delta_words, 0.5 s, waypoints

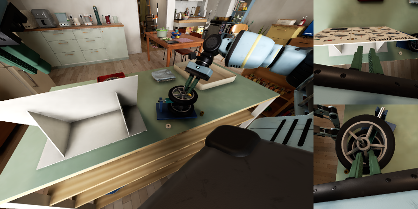R 152 300 426, -42 84 -35, -64 0 77, 15. L -239 87 202, -7 85 52, 99 0 12, 15. Base. Camera 429, 0 68 73, 100 0 0

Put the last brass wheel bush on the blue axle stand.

R right 44 up 39 near 26 cw 5 open 17 L right 0 B500500500
